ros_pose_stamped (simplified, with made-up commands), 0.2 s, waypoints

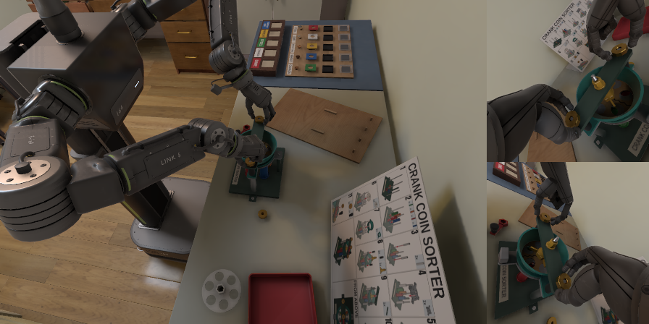R 511 -132 985, 0 0 -100, 74 67 0, 30, tips 12 18 104, 20 60 105, 5 60 105, -8 36 47, -19 35 43. L 512 29 985, 0 0 -100, -95 31 0, 30, tips 12 -17 105, 20 -61 106, 5 -60 105, -8 -36 47, -19 -35 43. Base. Camera 629 -543 1556, -19 57 -80, 98 19 -10
right_pose: {position: {x: 0.5108, y: -0.1316, z: 0.9852}, orientation: {x: 0.408, y: 0.913, z: 0.000, w: 0.001}}
right_gripper: {position: 0.0300}
right_thumb: {thumb_x: 0.0124, thumb_y: 0.0177, thumb_z: 0.1044}
right_index: {index_x: 0.0203, index_y: 0.0604, index_z: 0.1054}
right_middle: {middle_x: 0.0053, middle_y: 0.0603, middle_z: 0.1050}
right_ring: {ring_x: -0.0084, ring_y: 0.0357, ring_z: 0.0475}
right_little: {little_x: -0.0186, little_y: 0.0346, little_z: 0.0433}
left_pose: {position: {x: 0.5116, y: 0.0289, z: 0.9852}, orientation: {x: -0.588, y: 0.809, z: 0.001, w: 0.002}}
left_gripper: {position: 0.0301}
left_thumb: {thumb_x: 0.0121, thumb_y: -0.0174, thumb_z: 0.1046}
left_index: {index_x: 0.0202, index_y: -0.0607, index_z: 0.1055}
left_middle: {middle_x: 0.0046, middle_y: -0.0596, middle_z: 0.1049}
left_ring: {ring_x: -0.0085, ring_y: -0.0359, ring_z: 0.0474}
left_little: {little_x: -0.0186, little_y: -0.0353, little_z: 0.0430}
base: {forward: 0.0000, left: 0.0000, turn_left: 0.000}

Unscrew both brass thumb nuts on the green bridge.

right_pose: {position: {x: 0.5211, y: -0.1276, z: 0.9846}, orientation: {x: 0.408, y: 0.913, z: 0.001, w: 0.001}}
right_gripper: {position: 0.0556}
right_thumb: {thumb_x: 0.0124, thumb_y: 0.0044, thumb_z: 0.1044}
right_index: {index_x: 0.0203, index_y: 0.0737, index_z: 0.1054}
right_middle: {middle_x: 0.0053, middle_y: 0.0741, middle_z: 0.1050}
right_ring: {ring_x: -0.0084, ring_y: 0.0348, ring_z: 0.0508}
right_little: {little_x: -0.0186, little_y: 0.0336, little_z: 0.0462}
left_pose: {position: {x: 0.5204, y: 0.0220, z: 0.9846}, orientation: {x: -0.582, y: 0.813, z: 0.002, w: 0.002}}
left_gripper: {position: 0.0550}
left_thumb: {thumb_x: 0.0121, thumb_y: -0.0045, thumb_z: 0.1046}
left_index: {index_x: 0.0202, index_y: -0.0740, index_z: 0.1055}
left_middle: {middle_x: 0.0046, middle_y: -0.0734, middle_z: 0.1049}
left_ring: {ring_x: -0.0085, ring_y: -0.0343, ring_z: 0.0517}
left_little: {little_x: -0.0176, little_y: -0.0333, little_z: 0.0477}
base: {forward: -0.0002, left: 0.0003, turn_left: 0.000}
